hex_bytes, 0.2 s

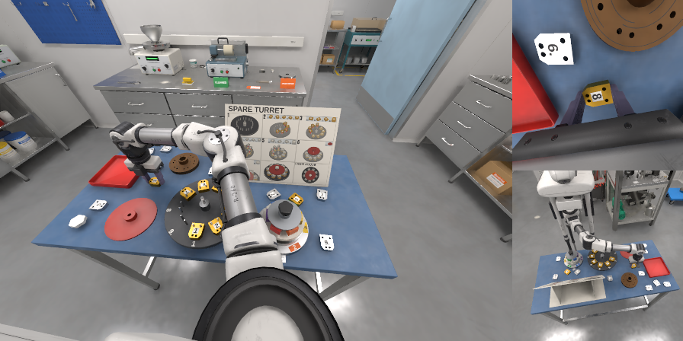R -414 538 461, 0 100 -1, 100 0 -9, 46. Base. Head 8 46. Camera 553, 0 72 69, 100 0 0

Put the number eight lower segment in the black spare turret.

7F3810790800800800AC8800800800800800
